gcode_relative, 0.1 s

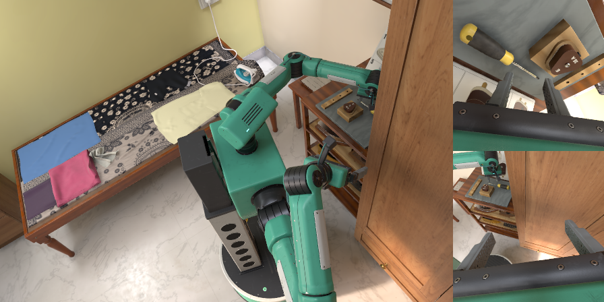R 284 -246 548, 68 39 -62, 60 -78 17, 110. L 665 282 119, 8 35 -93, -78 61 16, 47. Base. Camera 25 -734 1391, -4 62 -78, 95 -23 -23

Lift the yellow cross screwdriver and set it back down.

T2 G91 G1 X6.6 Y-3.3 Z-0.8 A1.2 B-1.8 C7.1 S49.9
